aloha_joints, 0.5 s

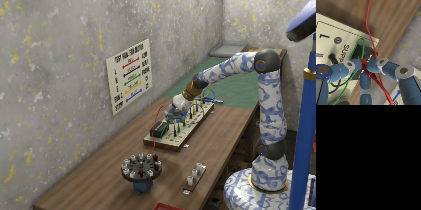R joints 27 2 9 118 34 30 -40, 539 -78 150, 60 11 -79, 80 -7 60, 12, tips 0 -20 146, 10 0 143, -12 1 144. Torso joints 404. Base. Camera -85 1209 866, 42 -81 -41, -90 -44 -6
[0.468, 0.028, 0.162, 2.068, 0.588, 0.524, -0.707, 0.09, 0.000, -0.020, 0.146, 0.010, 0.000, 0.143, -0.012, 0.001, 0.144, 0.404, 0.000, 0.000, 0.000]

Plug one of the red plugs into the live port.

[0.487, 0.065, 0.223, 2.290, 1.043, 0.197, -1.226, 0.00, 0.000, -0.021, 0.147, -0.007, -0.002, 0.133, 0.007, -0.002, 0.134, 0.404, 0.000, 0.000, 0.000]
